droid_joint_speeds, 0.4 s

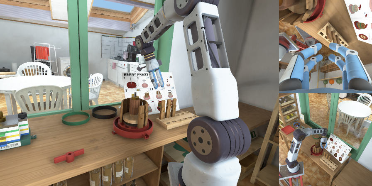R joints 64 19 96 -20 80 41, 408 -462 240, -41 6 -91, -15 -99 0, 19, tips 19 -17 147, 18 17 146, -18 16 146, -18 -16 146. Torso joints 427. Camera 498 414 437, 2 -96 -28, -100 -4 7

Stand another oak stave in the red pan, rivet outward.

[0.43, -0.08, 0.42, -0.37, -0.97, -1.31, 0.86, 0.000, 0.000, 0.000, 0.000, 0.000, 0.000, 0.000, 0.000, 0.000, 0.000, 0.000, 0.000, 0.000]
